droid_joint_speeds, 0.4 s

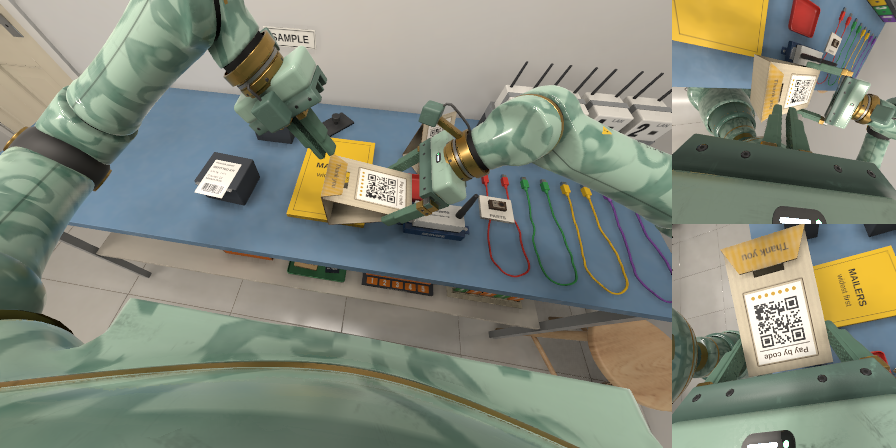R joints 73 44 -73 119 -111 72 -41, 408 -47 1005, 0 63 -78, 100 -1 -1, 103. L joints 68 38 -46 120 126 -109 110, 406 76 1098, 1 -56 -83, 1 -83 56, 8. Torso joints 345. Base. Camera 129 11 1364, 48 8 -87, 16 -99 0

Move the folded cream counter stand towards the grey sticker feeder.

[0.02, -0.04, -0.01, -0.01, -0.03, 0.01, 0.03, 0.08, -0.03, 0.04, 0.03, 0.00, 0.02, 0.01, -0.04, 0.92, 0.000, 0.004, 0.036, 0.088]
